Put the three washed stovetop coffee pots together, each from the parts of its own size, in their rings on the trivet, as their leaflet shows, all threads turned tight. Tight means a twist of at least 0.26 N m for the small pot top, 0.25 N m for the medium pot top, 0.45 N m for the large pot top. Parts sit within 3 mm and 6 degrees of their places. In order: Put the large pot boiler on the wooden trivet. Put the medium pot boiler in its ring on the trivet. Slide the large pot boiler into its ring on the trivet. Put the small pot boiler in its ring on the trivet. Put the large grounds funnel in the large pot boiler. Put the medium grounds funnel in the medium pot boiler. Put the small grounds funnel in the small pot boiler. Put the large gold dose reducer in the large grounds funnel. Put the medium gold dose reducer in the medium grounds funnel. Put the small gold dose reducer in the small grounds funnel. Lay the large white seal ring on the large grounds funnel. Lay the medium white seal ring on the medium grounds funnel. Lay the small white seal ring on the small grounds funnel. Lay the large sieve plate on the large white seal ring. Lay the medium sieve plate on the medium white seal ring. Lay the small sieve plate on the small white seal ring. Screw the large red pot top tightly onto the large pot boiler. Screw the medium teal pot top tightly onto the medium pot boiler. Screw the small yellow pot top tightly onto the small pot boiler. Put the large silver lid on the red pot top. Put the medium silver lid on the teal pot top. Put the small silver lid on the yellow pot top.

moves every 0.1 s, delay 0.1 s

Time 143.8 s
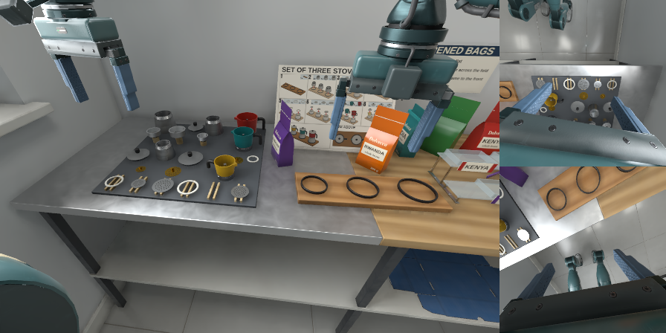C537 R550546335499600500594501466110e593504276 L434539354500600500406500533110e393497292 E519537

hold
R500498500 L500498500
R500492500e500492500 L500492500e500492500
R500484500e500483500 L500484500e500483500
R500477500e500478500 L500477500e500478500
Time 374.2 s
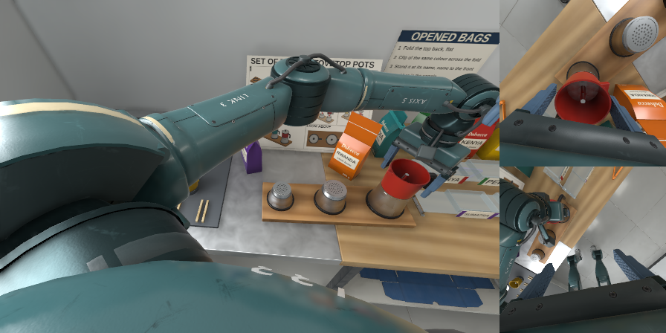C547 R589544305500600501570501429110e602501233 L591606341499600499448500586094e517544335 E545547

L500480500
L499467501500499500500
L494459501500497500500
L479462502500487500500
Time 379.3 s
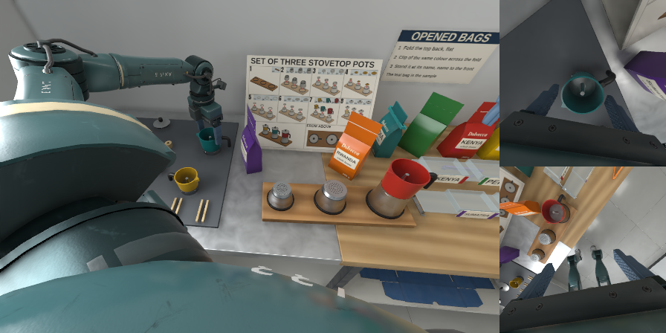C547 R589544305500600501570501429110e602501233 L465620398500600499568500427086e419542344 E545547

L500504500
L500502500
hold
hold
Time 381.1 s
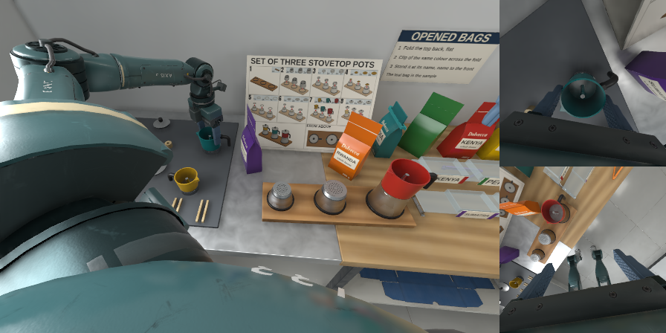C547 R589544305500600501570501429110e602501232 L465619398500600499568500427073e419542344 E545547

L501456495500499500500
L503452485500498500500
L505455475500497500500
L508461466500496500500
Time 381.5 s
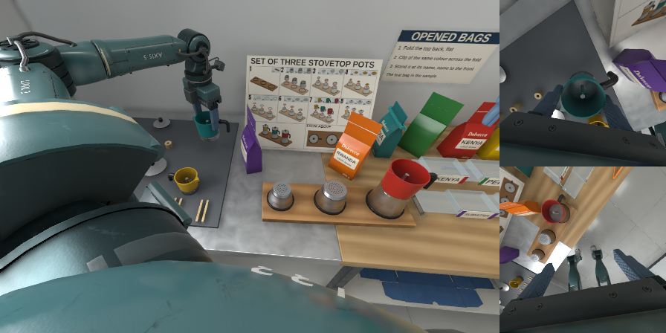C547 R589544305500600500570501429110e602501233 L466601394500600500569500428073e415540341 E545547

L511467460499495500500
L514473456499494500500
L517477454499494500500
L520481453499493499500
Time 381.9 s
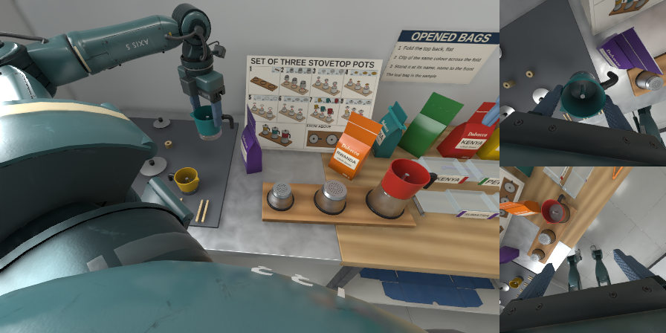C547 R589544305500600500570501429110e602501233 L471587377499600500575501434073e409539336 E545547

L524484453499493499500
L528488455499492500500
L533491457499492500500
L538494460499492500500
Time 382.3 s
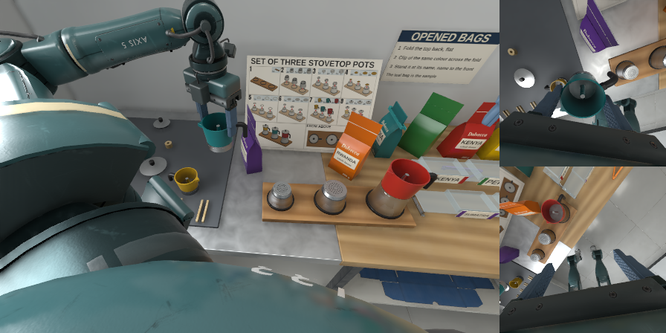C547 R589544305500600501570501429110e602501233 L483580356499600501583501444073e411538339 E545547

L541496464499492500500e532492523
L545499469499491499500e539489525
L548501474499491499500
L550504480499492500500
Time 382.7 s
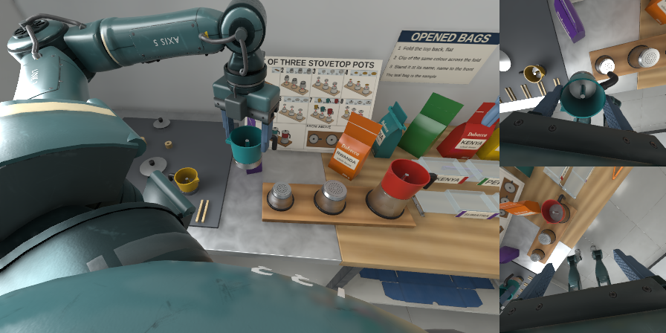C547 R589544305500600501570501429110e602501233 L499580344500600501588501453073e423535346 E545547

L551506486499492500500
L552508491500492499500
L553510496500492499500
L552513500500493499500
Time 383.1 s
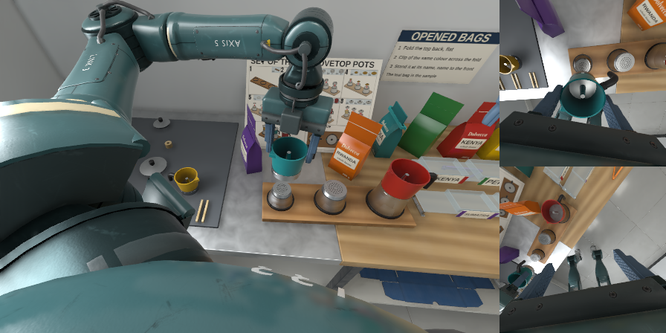C547 R589544305500600501570501429110e602501233 L521583338499600500593501464073e446533355 E545547

L551516504500493499500
L550519507500494499500e545504500
L547521509500495499500e543505497
L538524509500496499500
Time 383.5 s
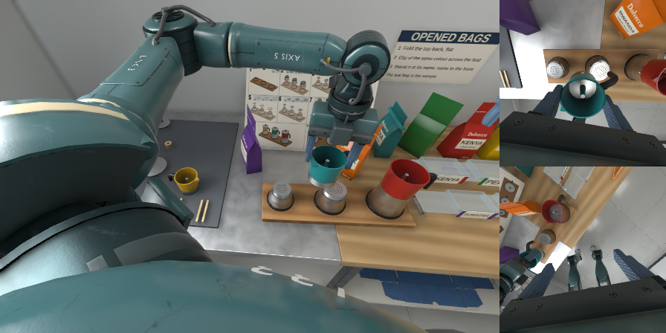C547 R589544305500600501570501429110e602501233 L545591340499600499597501474073e472535357 E545547

L528525508501497499500
L516522505501498500500
L507517503
L502509502
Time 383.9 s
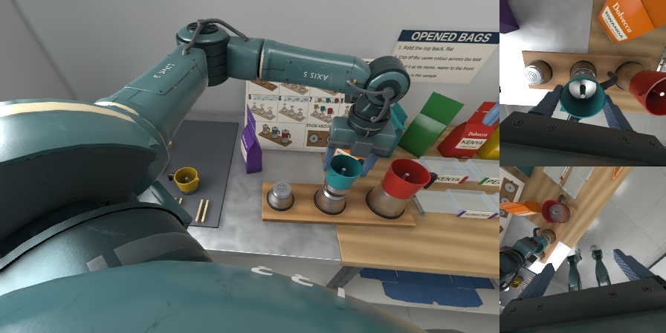C547 R589544305500600501570501429110e602501233 L553601342499600500597501477073e480539355 E545547

L500502501500500499500
L499500501
hold
hold
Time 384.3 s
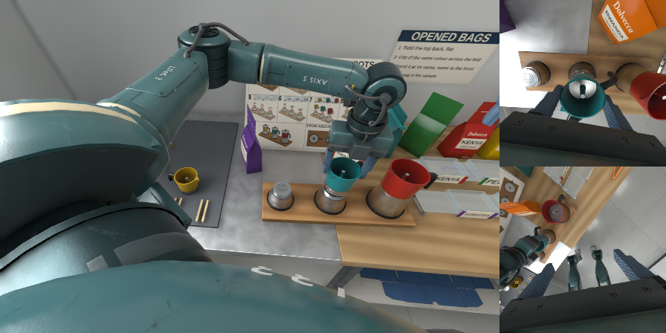C547 R589544305500600501570501429110e602501233 L553601342500600500597500478073e480539355 E545547

hold
L500500500
L500502500
L499504500
L499505500
L500504500
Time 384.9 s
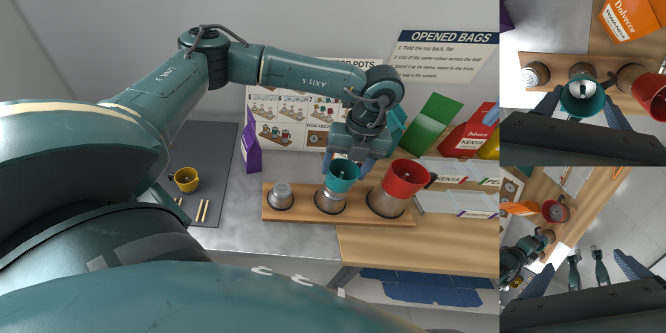C547 R589544305500600501570501429110e602501233 L553603343500600500597500477073e479540355 E545547

L500504500
L500504500
L500504500
L500505500
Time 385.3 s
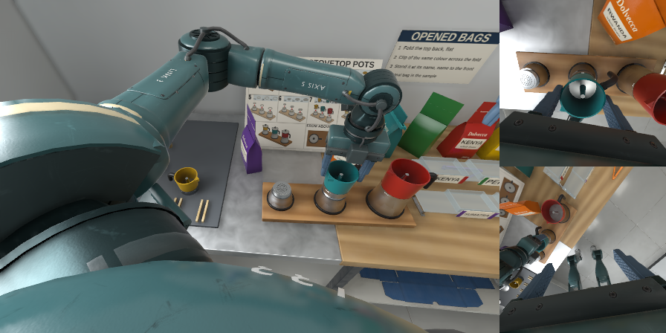C547 R589544305500600501570501429110e602501233 L553604343500600500597500478073e480541355 E545547

L500507500
L500500501500500500500
hold
hold
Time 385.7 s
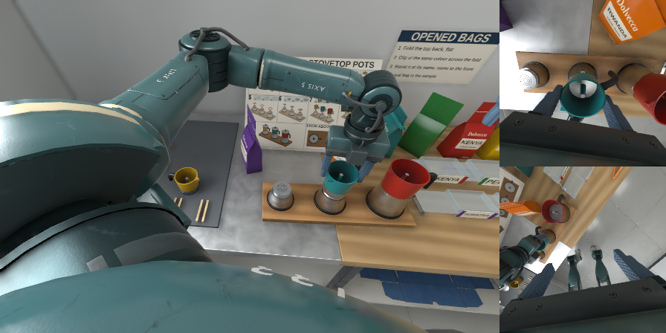C547 R589544305500600501570501429110e602501233 L553604343500600500597500477073e480541355 E545547

L500499500
hold
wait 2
L500498500500500500500
L500497500
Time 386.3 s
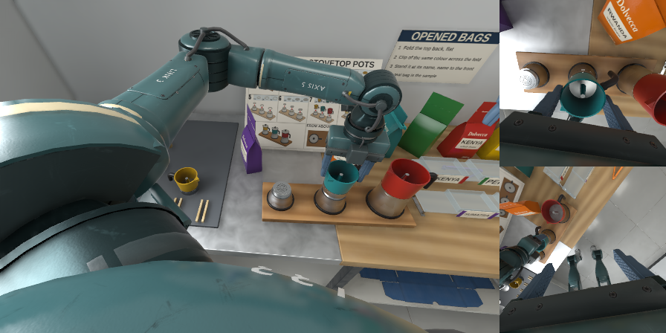C547 R589544305500600501570501429110e602501233 L553604343500600500597500478073e480541355 E545547

L500497500
L500498499499500500500
L500500499
L500502499
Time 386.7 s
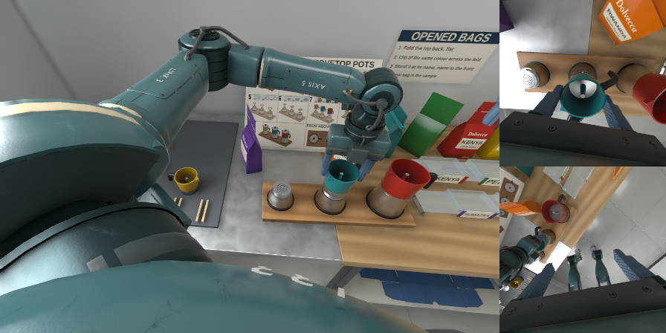C547 R589544305500600501570501429110e602501233 L553604342500600500597500478073e480540355 E545547

L500503500
L500504500
L500504500
L500503499
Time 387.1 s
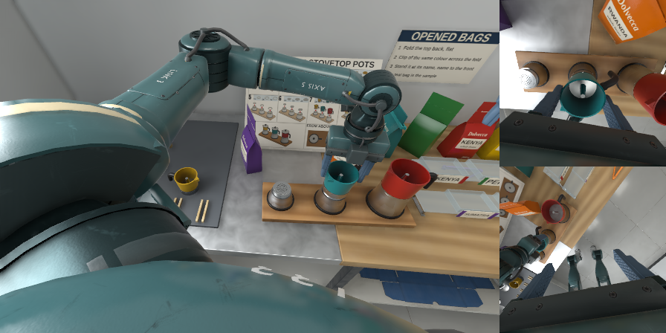C547 R589544305500600501570501429110e602501233 L553605342500600499597500478073e480541355 E545547

L500502500
hold
hold
hold
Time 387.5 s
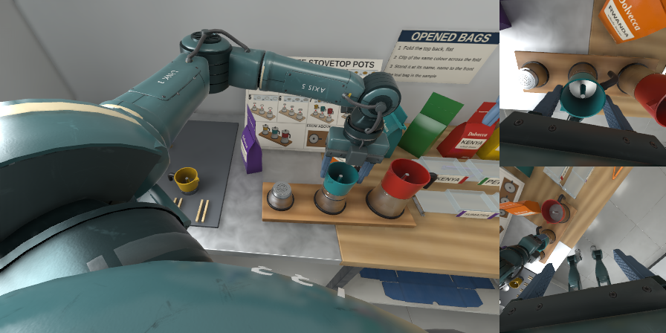C547 R589544305500600501570501429110e602501233 L553606342499600499597500478073e480541355 E545547

L499502499500507499500
L499502499500518499500
L500502500501531500500
L500503500501541500500
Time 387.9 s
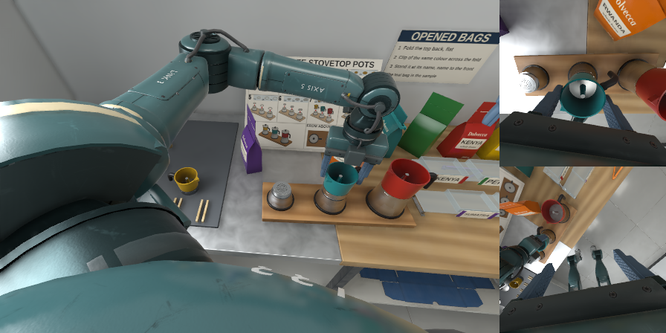C547 R589544305500600501570501429110e602501233 L553606342500600499594500466073e479541355 E545547

L500503500501545500500
L499502500500547500500
L499502500500547500500
L499503499500548500500
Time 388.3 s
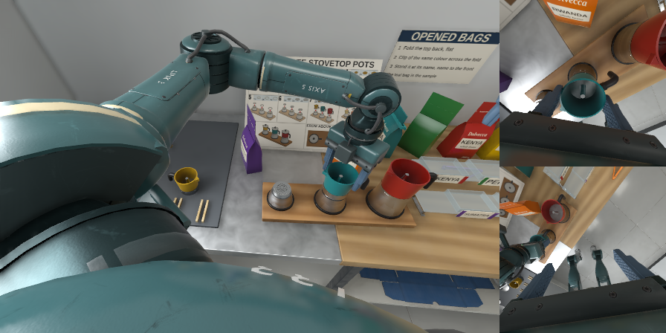C547 R589544305500600501570501429110e602501233 L553606342499600500556500417073e480542355 E545547

L499503499500548500500
L499503499500547500500
L500503499500547500500
L500503499500547500500
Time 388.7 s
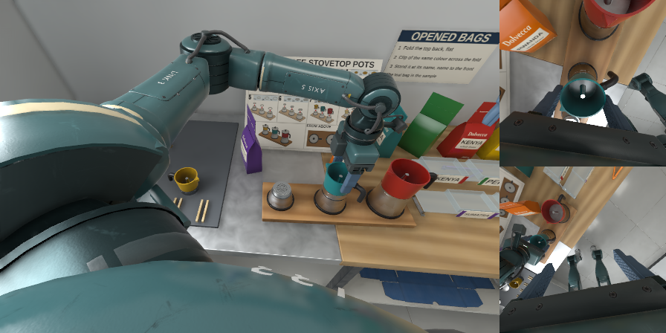C547 R589544305500600501570501429110e602501233 L553606343499600500490500400073e480542355 E545547

L499503499500547500500
L499502500500548500500
L499502500500548500500
L500502499500547500500
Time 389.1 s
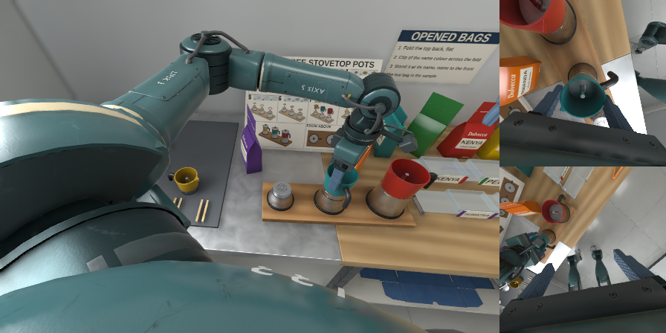C547 R589544305500600501570501429110e602501233 L553606343500600500423500436073e480542355 E545547

L500503499500547500500
L500503499500547500500
L500502499500547500500
L500502499500547500500
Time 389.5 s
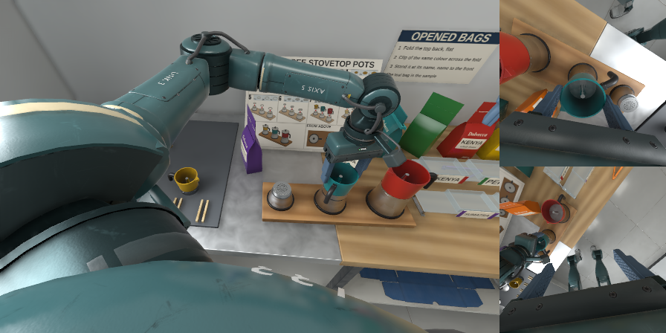C547 R589544305500600501570501429110e602501233 L553606343500600500400500500073e480542355 E545547

L500502499500547500500
L500502499500548500500
L500502499500548500500
L500503499500547499500
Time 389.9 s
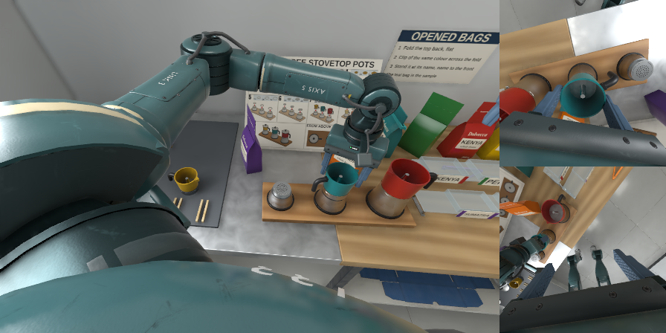C547 R589544305500600501570501429110e602501233 L553606343499600500423500564073e480542355 E545547

L500502499500546499500
L500502499500542500500
L500502499500535500500
L499502499500522500500
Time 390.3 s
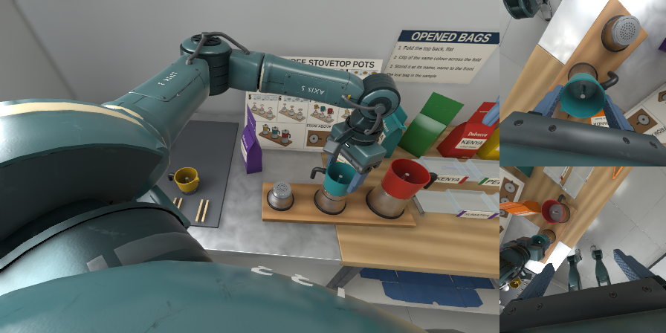C547 R589544305500600501570501429110e602501233 L553606343500600500470500595073e480542355 E545547

L499502499499509500500
hold
L500502499499501500500
hold
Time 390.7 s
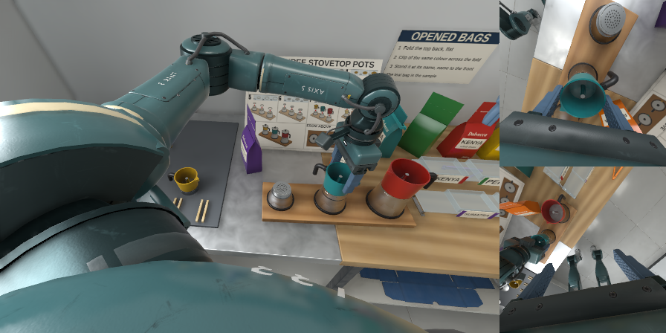C547 R589544305500600501570501429110e602501233 L553606343500600500489500599073e480542355 E545547

L500500500500500500513
hold
hold
L499495499500499500500
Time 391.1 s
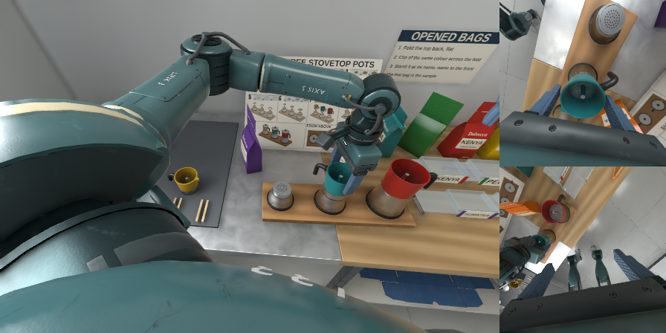C547 R589544305500600501570501429110e602501233 L553606343499600500489500599083e480542355 E545547

L499487499500498500500
L499483500500495500500
L500484500500490500500
L500489500499475500500
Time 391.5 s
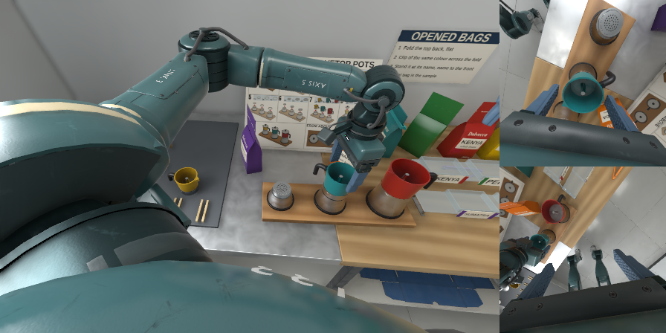C547 R589544305500600501570501429110e602501233 L553602342500600500485500599086e479540355 E545547

L500495500499457500500
L500499501499446500500
L500500500500443499500
L500500500500442499500
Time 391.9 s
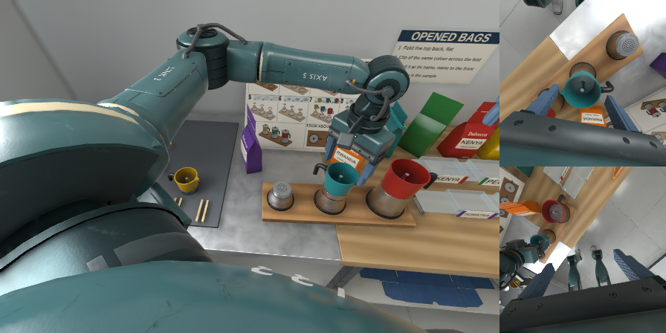C547 R589544305500600501570501429110e602501233 L553599343499600500427500569086e479540355 E545547

L500500500499442500500e501499500
L500500500499442500500
L500500500499442499500
L500500500499442499500
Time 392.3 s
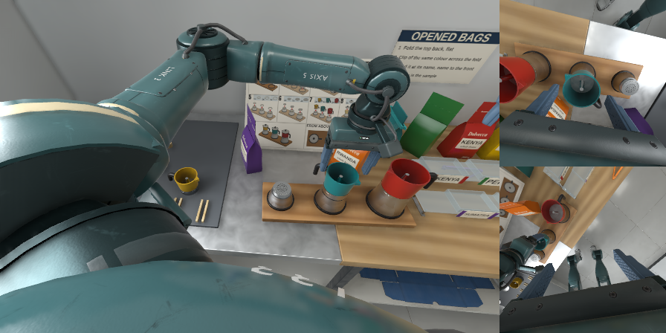C547 R589544305500600501570501429110e602501233 L553599342499600500401499490086e479540355 E545547

L500500500499442500500e500497501
L500500500499442500500
L501500500500443500500
L500500500499442500500
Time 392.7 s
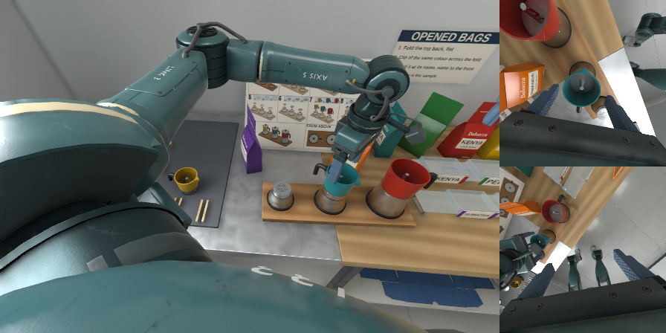C547 R589544305500600501570501429110e602501233 L553599343500600500434500425086e479539355 E545547

L500500500499442499500
L500500500500442499500
L500500499500442500500
L500500499499442500500
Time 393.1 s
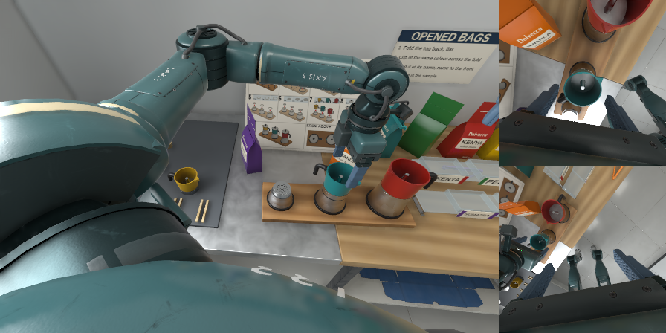C547 R589544305500600501570501429110e602501233 L553599343500600500514500401086e479540355 E545547

L500501500499442499500e501499500
L500500501499442499500
L500500500499442500500
L500500500499442500500
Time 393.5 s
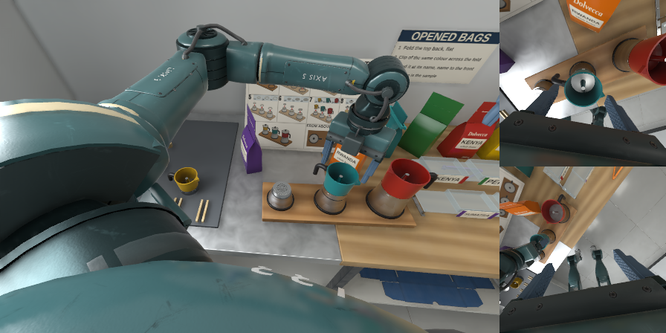C547 R589544305500600501570501429110e602501233 L553599342500600500589500455086e479540355 E545547

L500500500499442500500
L500500500499442500500e501498500
L500500500499442500500
L500501500500449500500
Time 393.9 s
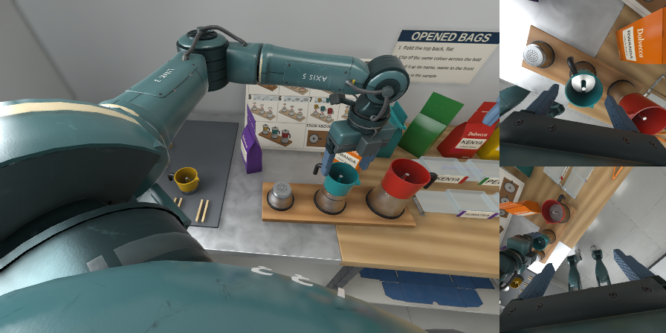C547 R589544305500600501570501429110e602501233 L553599342500600500592501538086e479540355 E545547

L500504500500460500500
L500509500500473500500
L500514500500482499500
L500517500500491500500
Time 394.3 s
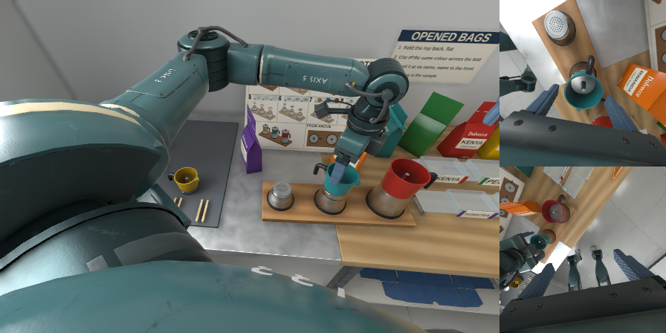C547 R589544305500600501570501429110e602501233 L553600342499600500562500578086e479541355 E545547

L499517500500497500500
L500513500
L500507500500500500460
L500502500500500500460
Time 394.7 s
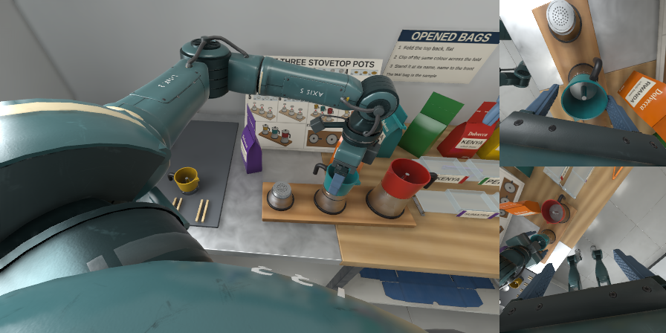C547 R589544305500600501570501429110e602501233 L553607342500600500555500583086e479544355 E545547

L500500500500500500460
L499501499499500500490
L499501499499500500490
L499501499500500500490
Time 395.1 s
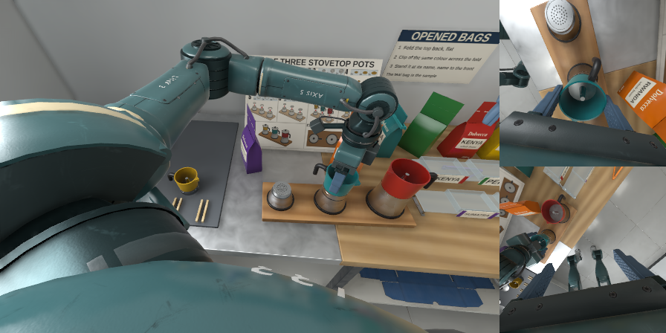C547 R589544305500600501570501429110e602501233 L553607343500600500555500584073e479544355 E545547

hold
hold
hold
hold
L500501500499504501500
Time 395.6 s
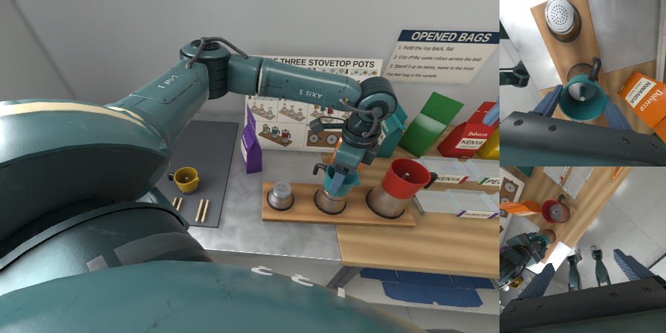C547 R589544305500600501570501429110e602501233 L553607343500600501555499584073e479544355 E545547

L500502500500513501500
L500502499500524501500
L499503499500536500500
L499503499500544500500
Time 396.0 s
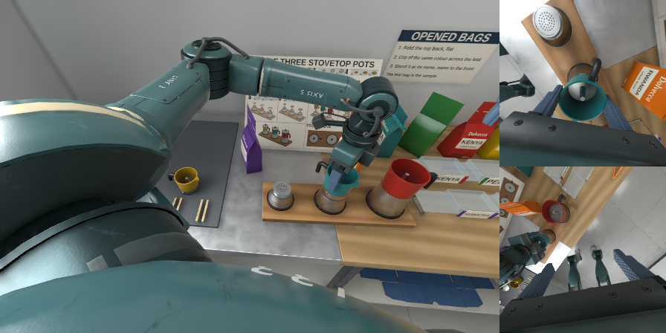C547 R589544305500600501570501429110e602501233 L553608343500600500574500567073e480544355 E545547

L500503499501547500500
L500503499501548501500
L500503499501548501500
L500503500501547500500
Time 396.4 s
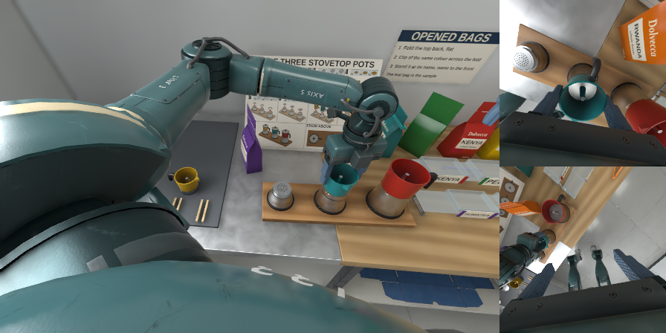C547 R589544305500600501570501429110e602501233 L553608343500600500600500497073e480544355 E545547

L500503500500547500500
L500503499500548500500
L500503499501548500500
L500504499501548500500
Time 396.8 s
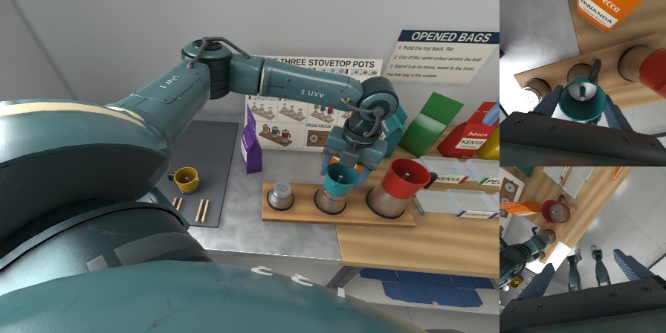C547 R589544305500600501570501429110e602501233 L553608343500600500575500434073e480544355 E545547

L500504499501547500500
L499503499501547500500
L499503499500548501500
L499503499500548501500
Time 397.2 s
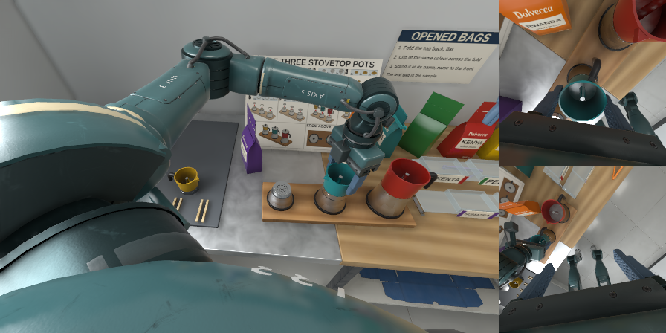C547 R589544305500600501570501429110e602501233 L554608342500600500515500401072e480544355 E545547

L499503499501548501500
L499503499501547500500
L499504500501547500500
L499503500500547500500
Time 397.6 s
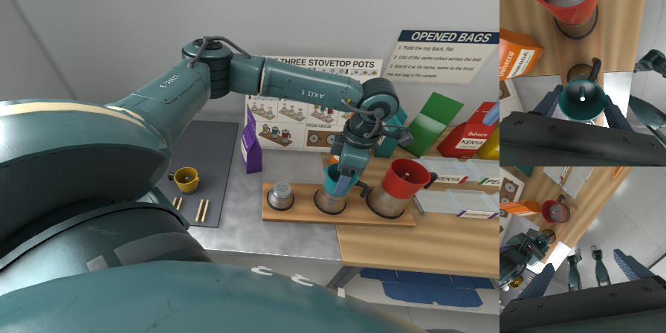C547 R589544305500600501570501429110e602501233 L553608342500600500449500414072e480544355 E545547

L499503500501548500500
L499503500501548500500
L499503500501547500500
L500503500501547500500
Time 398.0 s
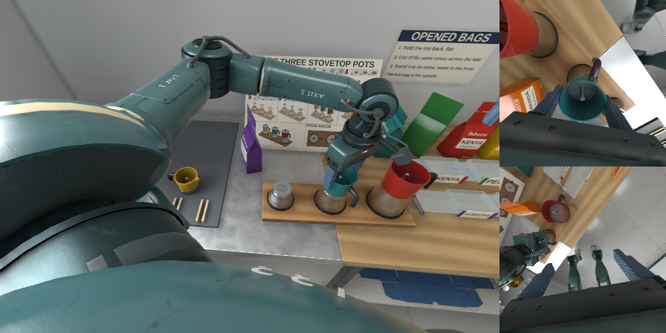C547 R589544305500600501570501429110e602501233 L553608342500600500406500467072e480544355 E545547

L500503500501548500500
L500503500501548500500
L500503500500547500500
L500503500500547500500
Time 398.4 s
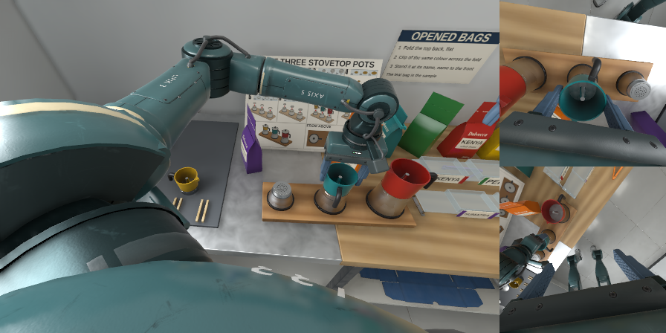C547 R589544305500600501570501429110e602501233 L553608342499600500406499535072e480544355 E545547

L500503500500548500500
L500503500500548499500
L500503500500547499500
L500502499500544500500
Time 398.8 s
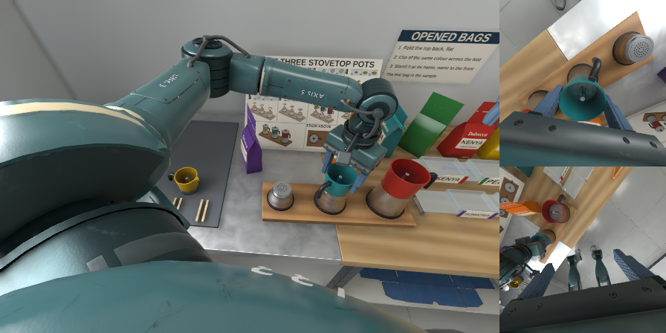C547 R589544305500600501570501429110e602501233 L553608343499600500443500582072e480544355 E545547

L499503499500538500500
L499503499500528500500
L499503499500515500500
hold
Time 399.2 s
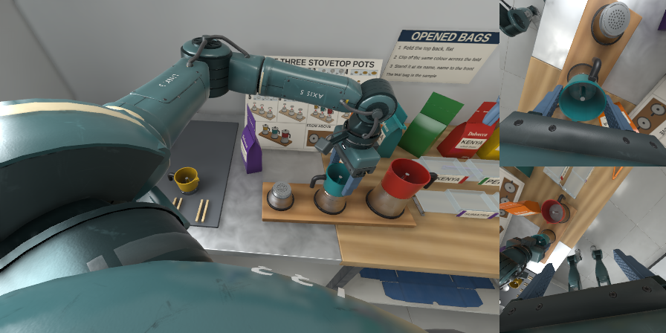C547 R589544305500600501570501429110e602501233 L553608343500600501487499599072e480543355 E545547

hold
L500500500499500500513
L500498500499499500500
L500489500499496500500
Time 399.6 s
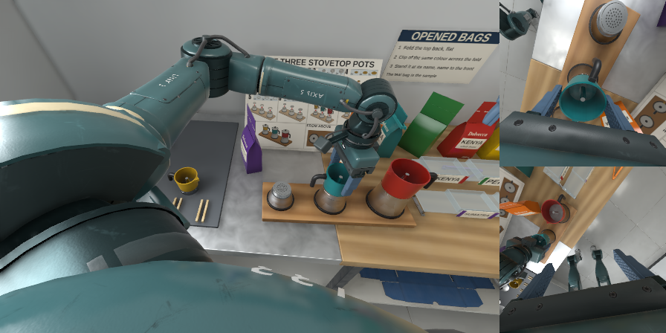C547 R589544305500600501570501429110e602501233 L553608342500600500489500599080e480543355 E545547

L500479500499492500500
L501478500500484500500
L501484500500476500500
L501491499499462500500
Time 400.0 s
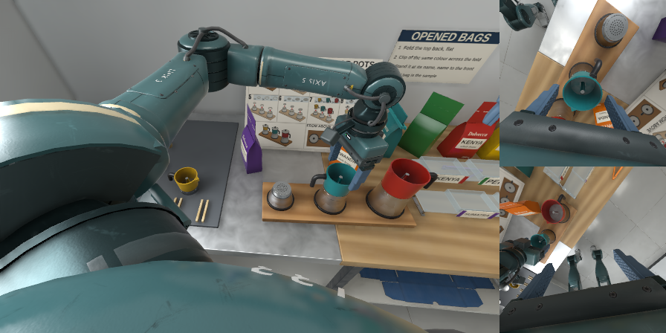C547 R589544305500600501570501429110e602501233 L553601343500600500471500596085e479541355 E545547

L500496500499450500500
L500499500500444500500
L500500500500443500500
L500500500499443500500e501498500
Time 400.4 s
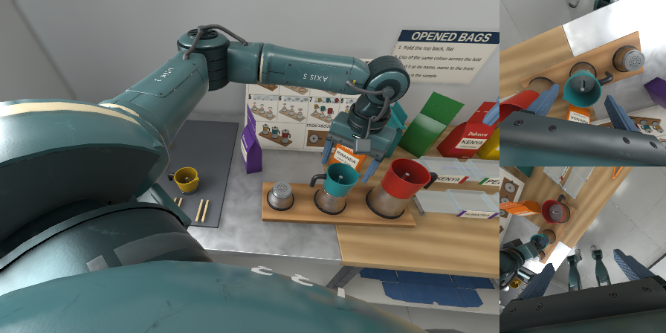C547 R589544305500600501570501429110e602501233 L553599342500600500415500552085e479540355 E545547

L500500500499442500500
L500500500499443500500
L500501500499443500500
L500501501500443500500
